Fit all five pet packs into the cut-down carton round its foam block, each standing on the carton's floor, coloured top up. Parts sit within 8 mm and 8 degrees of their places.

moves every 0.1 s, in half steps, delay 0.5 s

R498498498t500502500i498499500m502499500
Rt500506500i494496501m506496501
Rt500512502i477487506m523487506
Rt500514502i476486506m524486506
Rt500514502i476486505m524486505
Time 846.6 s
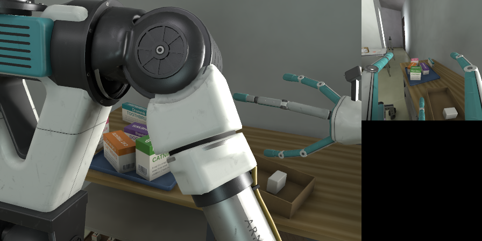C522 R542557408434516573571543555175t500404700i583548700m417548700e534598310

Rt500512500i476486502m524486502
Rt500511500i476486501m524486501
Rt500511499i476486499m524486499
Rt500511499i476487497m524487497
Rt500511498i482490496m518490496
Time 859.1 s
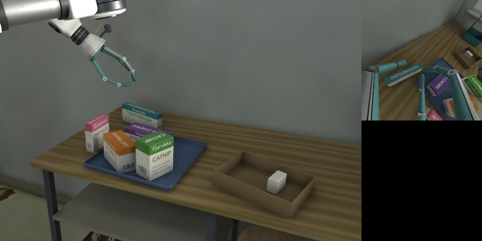C522 R459584533570571493482509402042t500444699i511507699m489507699e447508457

R513550514500530508500
R507532505
hold
R500502498
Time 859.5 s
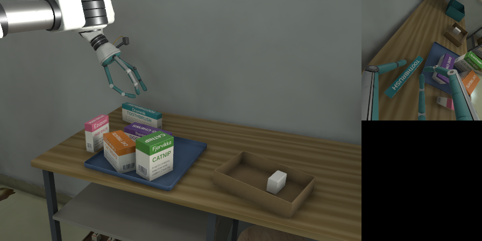C522 R461594538557576469450502413042t500444699i511507699m489507699e432519473

hold
hold
hold
hold
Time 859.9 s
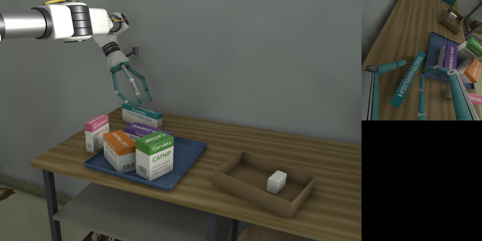C522 R463602539550578461439499421042t500444699i511507699m489507699e423525479

hold
R499494496
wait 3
R496498499
R489502504
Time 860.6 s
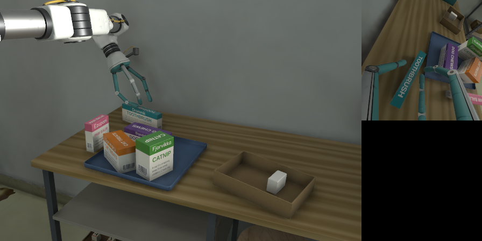C522 R463602539550578462440500420042t500444699i511507699m489507699e424525479

R484510511
R484524511
R489536506
R494542503
R500540500
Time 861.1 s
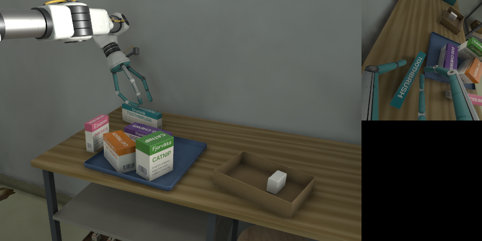C522 R463602539550578462440500420042t500444699i511507699m489507699e423525479

R500526502
hold
R497500496
hold
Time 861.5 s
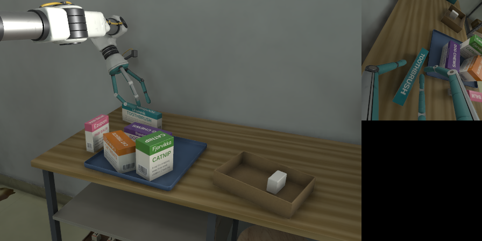C522 R461607541550578462439500420042t500444699i511507699m489507699e419529482

hold
hold
Rt500506500
Rt500511500
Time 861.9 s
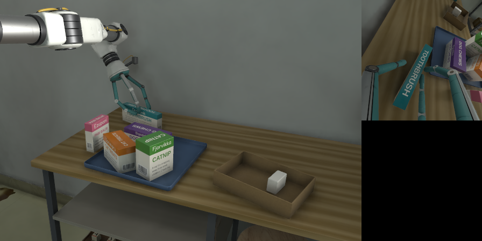C522 R462611542550578462439500420042t500444699i511507699m489507699e416531483

Rt500512500
Rt500512500
Rt500512500
Rt500512500
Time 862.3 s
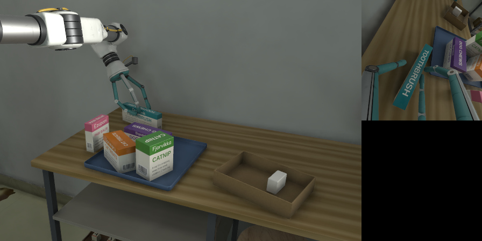C522 R462611542550578462440500420039t500448699i511507699m489507699e416531483

Rt500512500
Rt500512500
Rt500502499i496497499m504497499
Rt500504498i490492496m510492496
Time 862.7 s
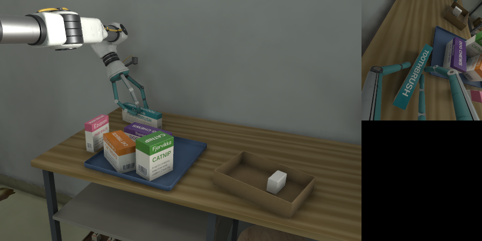C522 R462611542550578462440500420030t500462700i511507699m489507699e416531483

Rt500509496i484488493m516488493
Rt500512497i487491495m513491495
Rt500515497i491492497m509493497
R497496496i493492497m508492497
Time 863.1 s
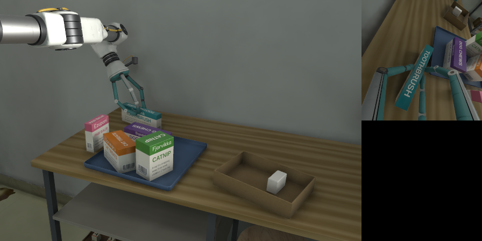C522 R462611542550578462440500420025t500471700i511509699m489509699e416531483

Rt500513497i493491496m508491496
hold
hold
Ri493489496m508490496
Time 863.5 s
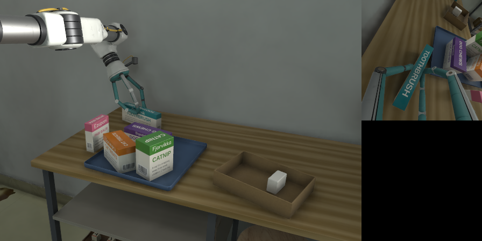C522 R462611542550578462440500420018t500470699i505506698m494506698e416531482

hold
Rm507489496
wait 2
R497478496i494490496m506490496
R501458494
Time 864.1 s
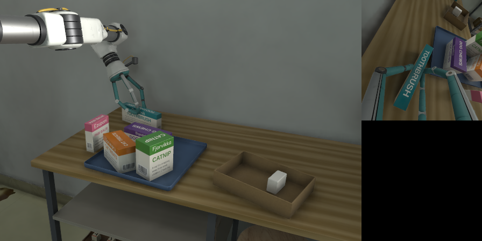C522 R462611542550578462440500420018t500469699i506505698m495505698e416531483

R515432481
R533418463
R563414439500502500500i495489496m505489496
R588422418
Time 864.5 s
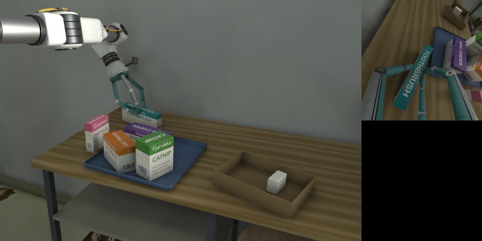C522 R462610542550578462440500420018t500468699i506504698m494504698e416531483

R605434402
R612444396500502500500i496490497
R614452394
R616460394500502500500
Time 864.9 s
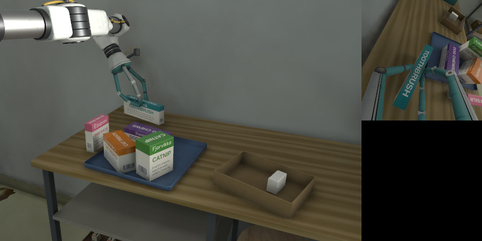C522 R468597536550578462440500420018t500468699i506504698m494504698e427523477

R618466393m504490497
R618472393
R618476393498502500500
R617478391
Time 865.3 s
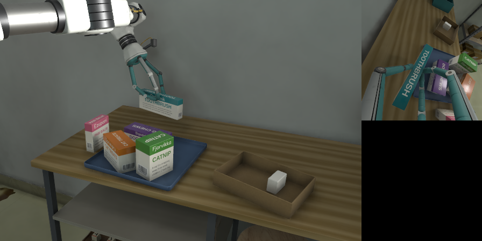C522 R487589520550578462439500421018t500468699i506504698m494503698e445516461

R619482391500502498500
R619486391
R619488391e528498425
R619492391500502500500
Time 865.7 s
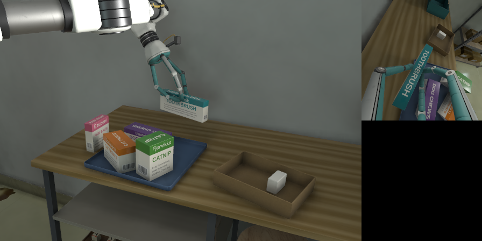C522 R505585504549578461438500421018t500468699i506504698m494503698e456513444

R620496393
R620502393
R619508391
R617514391500500498500
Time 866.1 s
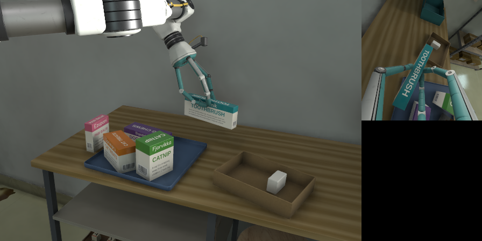C522 R528583484549578461438500422018t500468699i506504698m494503698e463513429

R612524396
R602536405
R576546428
R548552452502500498500
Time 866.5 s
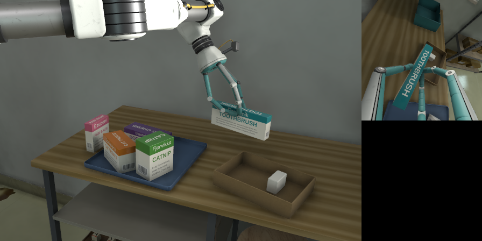C522 R546584469548578460437499422018t500468699i506504698m494503698e466514420

R522544475
R506534489
R497518496
hold
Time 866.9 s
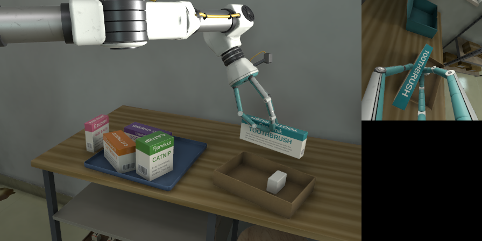C522 R565591452548578460437499423018t500468699i506504698m494503698e467517418

hold
hold
R493498493
R490502490500498502500
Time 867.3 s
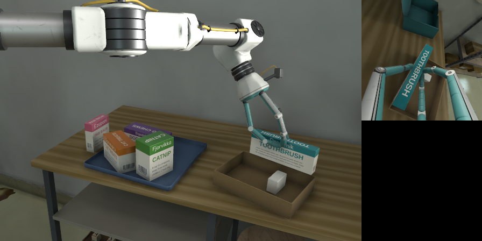C522 R568597450548578460437500423018t500468699i506504698m494503698e466521419

R492506489
R493508493
R495512497
R496516499
R496522499
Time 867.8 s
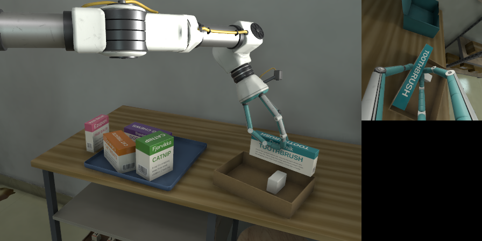C522 R567598449548578461437500422018t500468699i506504698m494503698e467521418

R495526497
R497534496
R497536496
R497534494
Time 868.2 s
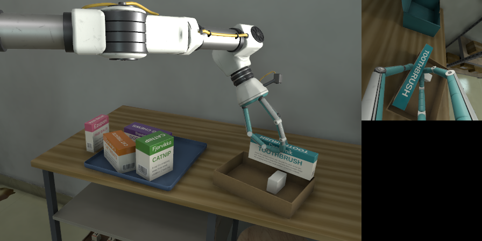C522 R567601449548578461437500422018t500468699i506504698m494503698e467522418

R495526495
R495514497i497490498
hold
hold
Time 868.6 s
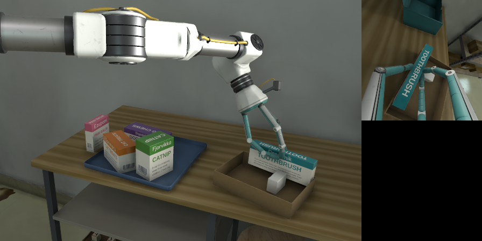C522 R568606449548578461437500422018t500468699i506504698m494503698e466525420

hold
Rt500492501i504502500m497502499
Rt500491501i503502499
Rt500491501
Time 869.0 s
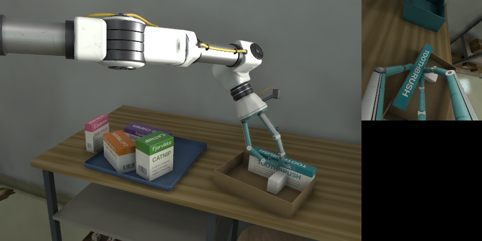C522 R568610449548578461437500422018t500468699i506504698m494504698e465527422

Rt500490501i503502500m495503500
Rt500490501i502501501m496502501
Rt500490501i501500501
Rt500490500m500500501
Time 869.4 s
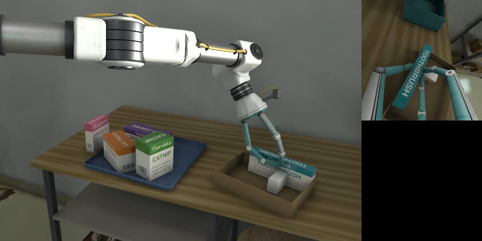C522 R568610449548578461437500422026t500461700i509505698m492505697e465527422

Rt500490500i500500501m501499501
Rt500490500m501499501
Rt500490499m500500501
R493496497t500490499m500500501
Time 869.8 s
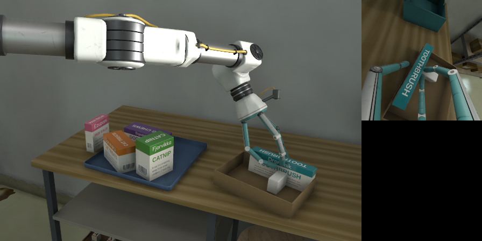C522 R568610449548578461437500422038t500450701i511506698m488507698e465528422

Rt500490499
Rt500492499
Rt500493499
R493486495t500494500
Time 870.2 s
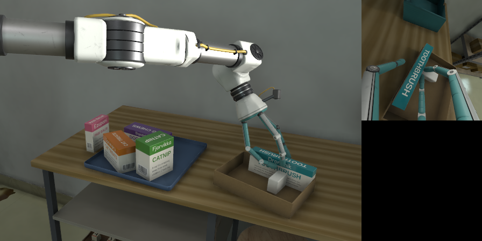C522 R568610449548578461437500422046t500437701i511506699m489507699e465528422

R491470494
R480448494
R463426499500502500500
R438418504500504500500
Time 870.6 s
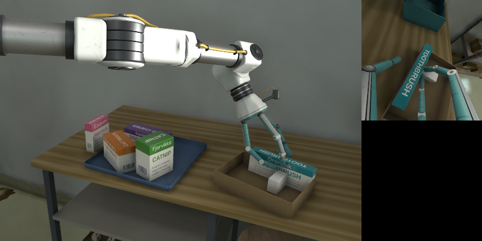C522 R568610449548578461437500422055t500424699i511506699m489507699e465528422

R407420512500508500500
R383432515500510500500
R371446517500512500500e504476458
R365458518498512500500
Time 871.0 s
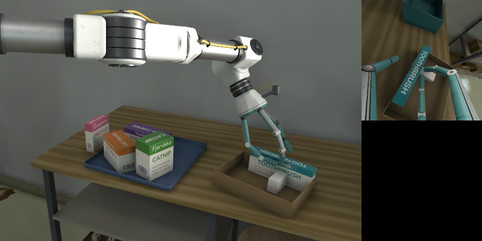C522 R565603449548578461437500422057t500421700i511506699m489507699e467524416

R361468519498512500500
R360474521498512500500
R360480521498514500500
R360484521498514502500
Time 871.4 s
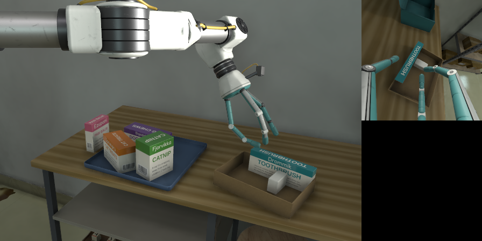C522 R547592451547578459433501425057t500421700i511506699m489507699e468518405

R358488522498514502500
R358490522500512502500
R359494520500512502500e499496525
R359496520500512502500e497496537
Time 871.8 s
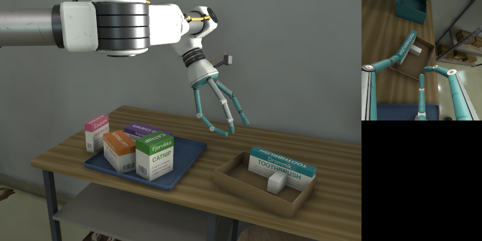C522 R527588454545578456429501429057t500421700i511506699m489507699e469516401

R360500521498512500500e496492544
R359504520498514500500e494488552
R361506519498514500500e491480559
R361510519500514502500e488478564
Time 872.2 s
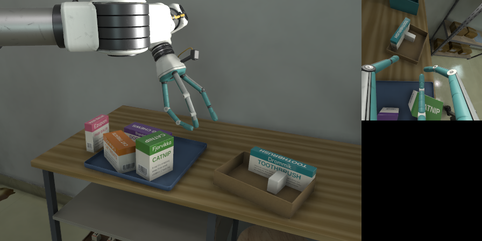C522 R501587458541578453424501435057t500421700i511506699m489507699e469516403

R361516521500512502500e485472568
R365524520500512502500e480470575
R373534519498512502500e477480580
R397540514
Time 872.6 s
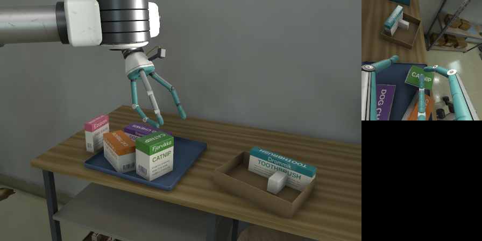C522 R477588461538578450420501440057t500421700i511506699m489507699e468514411

R430544508500506502500
R462538503
hold
R492508500500502500500
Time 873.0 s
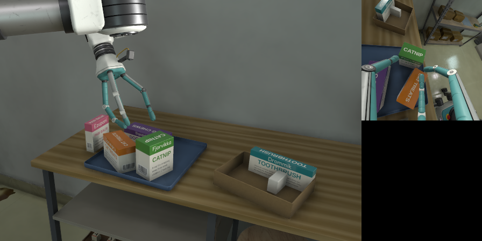C522 R455593465535578447416500445057t500421700i511506699m489507699e464509424

hold
hold
hold
hold
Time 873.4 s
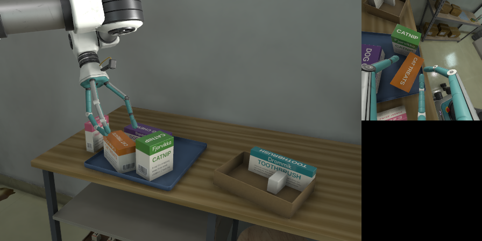C522 R449598466533578447415500447057t500421700i511506699m489507699e463511430

hold
R500498500
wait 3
R498508500
R498518500500498500500
R498532500
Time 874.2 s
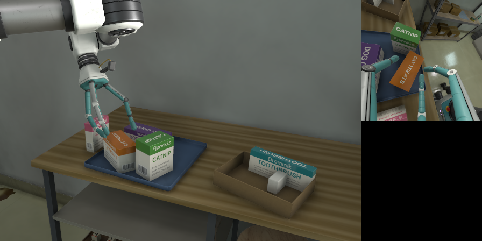C522 R449599466533578446415500447057t500421700i511506699m489507699e462511430

R498536500
R500536502
R502530502
R500520502
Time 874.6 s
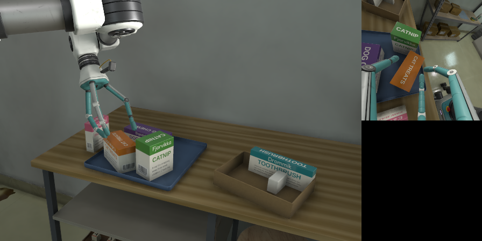C522 R449600466533578446415500447057t500421700i511506699m489507699e462511431

hold
hold
hold
Rt500502500
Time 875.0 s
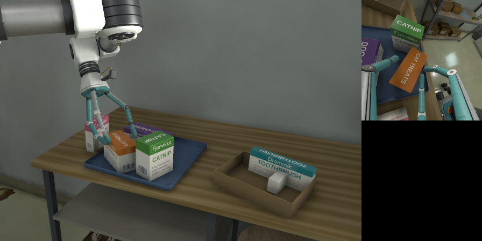C522 R449606466533577446415500447057t500421700i511506699m489507699e462514432

Rt500508500
Rt500511500
Rt500511500
Rt500511500
Rt500511500
Rt500499500
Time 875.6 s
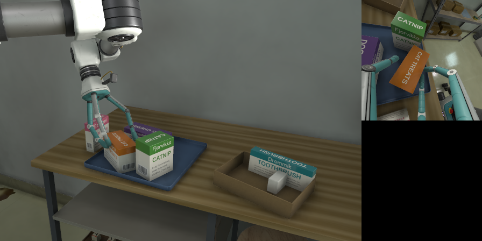C522 R449608467533578447415500447056t500423700i511506699m489507699e462515433

Rt500505500i491494496m509494496
Rt500513500i482488492m518488492
Rt500521499i477486489m523486489
Rt500521499i483488492m517488492
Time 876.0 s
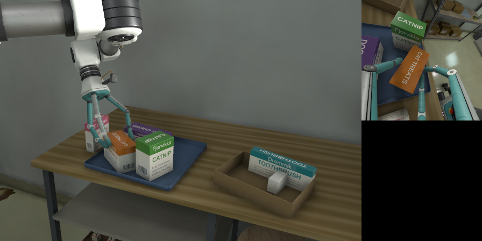C522 R449608467533578447415500447047t500436700i511507699m489507699e462515433

Rt500523498i483487492m517488492
R498486498i484486492m517487492
R498470498t500521499m517486492
R498438498
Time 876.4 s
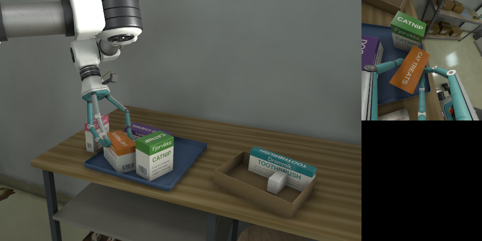C522 R449608467533578447415500447037t500438700i505505697m495504697e462515433

R498404498i484484491m517485491e504464479
R500372502e503452475
R509352504500494500500e499426474
R527348513500486500500i485483491m516484491e493416473
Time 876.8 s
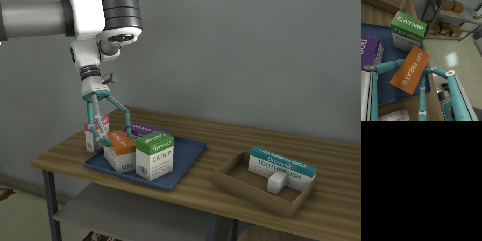C522 R449606466533578446415500447036t500440699i504505698m495505698e462514432

R552356524500472498500e487408476
R578374536500460498500e488422472
R603394545500448498500
R619418544500438498500
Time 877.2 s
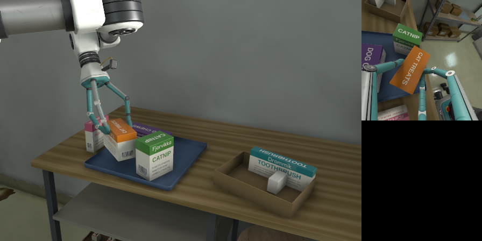C522 R450592467533578447415500447036t500439699i504505698m495505698e463507428

R632436541500432498500i486483492m515484492
R641452535500426498500
R648466528500422498500e522520406
R652478515500418498500e527544387
